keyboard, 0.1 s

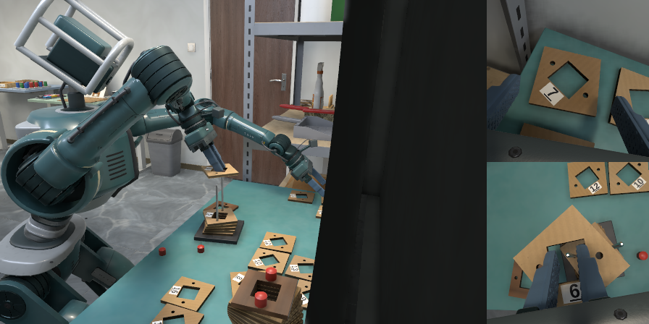R -64 311 906, 50 86 -9, -17 0 -99, 20. L 280 451 1108, 73 67 -14, -20 1 -98, 96. Base. Camera 1281, 0 31 95, 100 -1 0

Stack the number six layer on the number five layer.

R> d1 f1 s6 z7
